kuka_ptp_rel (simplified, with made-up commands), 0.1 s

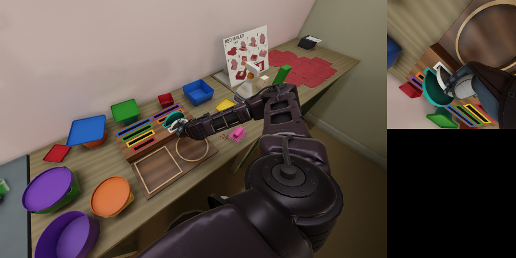R joints 65 64 -104 117 8 -51 -90, 504 -244 100, 99 5 -13, -13 0 -99, 0, tips 13 32 104, 21 43 105, 5 43 106, -8 36 47, -19 35 43. Torso joints 695. Base. Head -36 53. Camera 111 -46 627, 48 -35 -80, -59 -81 0

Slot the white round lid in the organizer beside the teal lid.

GRIP(0.2)
SET_thumb({thumb_x 0.0, thumb_y -3.1, thumb_z 0.0})
SET_index({index_x -0.1, index_y 3.3, index_z 0.0})
SET_middle({middle_x -0.1, middle_y 3.1, middle_z 0.0})
